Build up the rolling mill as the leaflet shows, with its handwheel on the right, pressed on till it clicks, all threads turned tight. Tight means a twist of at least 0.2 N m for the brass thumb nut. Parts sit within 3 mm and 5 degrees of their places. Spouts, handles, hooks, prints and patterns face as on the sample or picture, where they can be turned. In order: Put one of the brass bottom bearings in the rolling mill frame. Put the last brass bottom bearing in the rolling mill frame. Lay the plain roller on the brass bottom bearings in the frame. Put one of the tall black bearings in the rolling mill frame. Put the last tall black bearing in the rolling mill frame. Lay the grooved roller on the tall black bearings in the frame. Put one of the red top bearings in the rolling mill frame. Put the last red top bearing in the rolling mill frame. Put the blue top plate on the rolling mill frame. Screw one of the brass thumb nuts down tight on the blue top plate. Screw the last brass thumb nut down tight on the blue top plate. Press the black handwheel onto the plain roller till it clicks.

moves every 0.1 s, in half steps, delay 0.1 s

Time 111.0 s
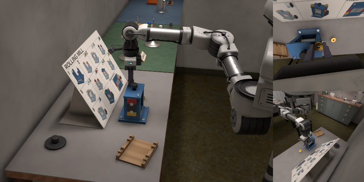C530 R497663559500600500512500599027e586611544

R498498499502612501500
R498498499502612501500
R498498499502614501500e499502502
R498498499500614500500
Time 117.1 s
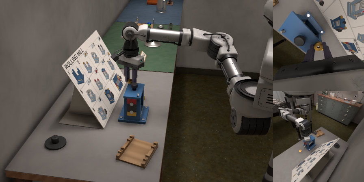C530 R497663559500600500426500568027e586614545

R498498499501612503500
R498498499502614501500
R498498499502614501500e500500500
R498498499502614501500
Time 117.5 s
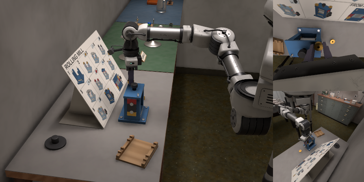C530 R497663559500600500501500600027e586609543

R498498499501614503500e502504501
R497498501501612503500e501506503
R497498501502612501500
R497498501502614501500e498496499
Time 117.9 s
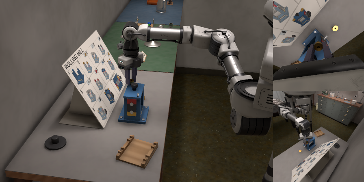C530 R497663559500600500574500567027e586610543

R497500501502614501500e499506502
R497498501502614501500
R498500499502614501500e500502500
R498500499502612501500
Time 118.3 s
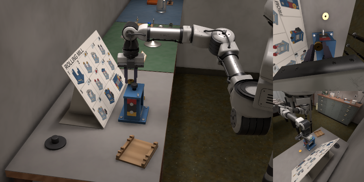C530 R497663559500600500600500500027e586609543

R497498501499612502500e499494497
R498500499499614502500e501506503
R498500499501614503500e501506503
R498498499501608503510
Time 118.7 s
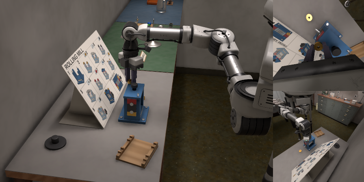C530 R497663559500600500559500419027e586609543

R498498499502582501508
R500498500502550501500
R498498499501522503500
hold
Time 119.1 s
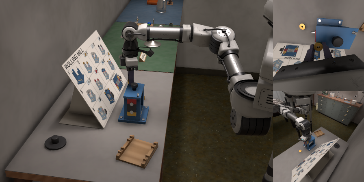C530 R497663559500600500511500401031e586607542

R502500501500502500500
hold
hold
hold
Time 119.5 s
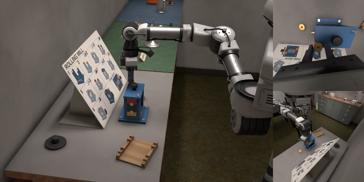C530 R497663559500600500510500400035e586607542

R500500500500452500500
R500500500500406500500
R500500500501388498500
R500500500501388498500
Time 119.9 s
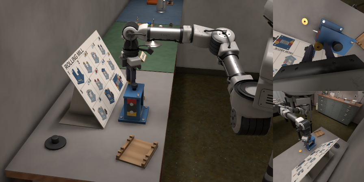C530 R497663559499600500551500414035e586609543

R498500499500386500500e499530511
R499502502500386500500
R500502500500388500500
R500500500501388498500
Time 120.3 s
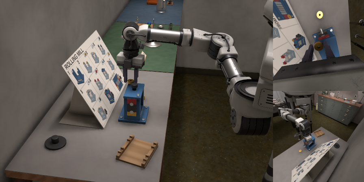C530 R497663559499600501598501480035e586614545

R500500500501386498500
R500500500498386499500
R500500500498386499500
R500500500500386500500
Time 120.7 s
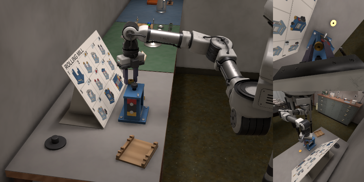C530 R497663559500600500581500559035e585618546

R500502500500388500500
R500500500500388500500
R500500500500386500500
R500500500500386500500e500498500
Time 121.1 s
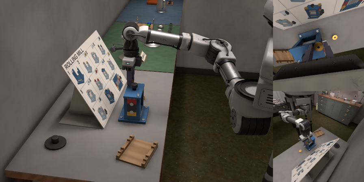C530 R497663559499600500511500599035e585621547

R500500500501386498500
R500500500501386498500
R499502497498386499500
R500500500498388499500e500502500
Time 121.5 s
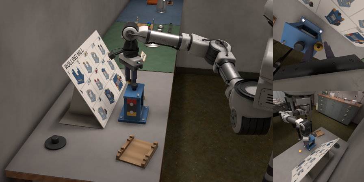C530 R497663559500600500433500574035e585622547

R500500500500388500500e502482497
R500498500500386500500
R500498500500386500500
R500502500500388500500
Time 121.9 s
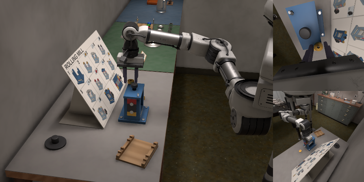C530 R497663559500600500400500501035e585621547

R500502500500386500500
R500500500501386498500e502486497
R500500500501386498500
R500498500498392499465
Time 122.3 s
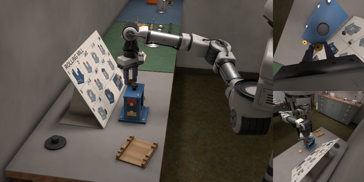C530 R497663559500600501432501426035e585622547

R500500500498418499500
R500500500500456500500
R500500500500520500500
R500500500500580500500
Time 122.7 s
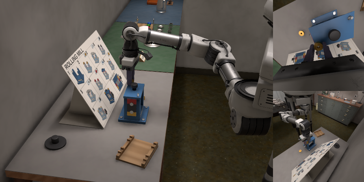C530 R497663559500600500473500404028e585622547

R500500500500608500500
R501500498500614500500
R501500498502614501500
R499500497502612501500
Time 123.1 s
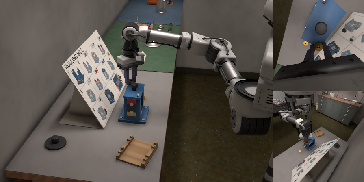C530 R497663559500600500413500450028e585620546

R499500497500612500500
R498500499499614502500e501476494
R498500499499614502500
R498500499499614502500
